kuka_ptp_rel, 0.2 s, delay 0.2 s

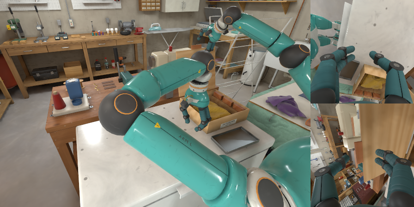R joints 147 46 -81 49 -101 76 37, 763 -144 1214, 75 -2 -66, -66 1 -75, 62, tips 0 -40 145, 12 39 146, -12 39 147. L joints 151 78 -87 120 -54 93 92, 383 160 1030, 0 -1 -100, 95 30 -1, 34, tips 0 26 146, 12 -25 146, -12 -25 147. Torso joints 356. Base. Camera -3 492 1424, 77 -35 -53, -42 -91 0

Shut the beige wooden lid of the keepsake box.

R: PTP_REL {A1 -0.55, A2 -2.15, A3 0.06, A4 -4.38, A5 0.28, A6 -0.71, A7 -2.41}
R: GRIP(62.1)
L: GRIP(34.0)
